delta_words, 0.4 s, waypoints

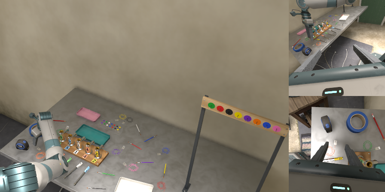R -565 1476 1360, -31 93 22, 59 0 81, 65. L -803 1354 1030, 83 50 23, 24 5 -97, 128. Base. Camera 2347, 3 63 78, 100 -5 0

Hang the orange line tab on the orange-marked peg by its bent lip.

R left 17 down 14 away 9 tipright 1 L right 2 up 1 near 1 tipaway 0 B500500500
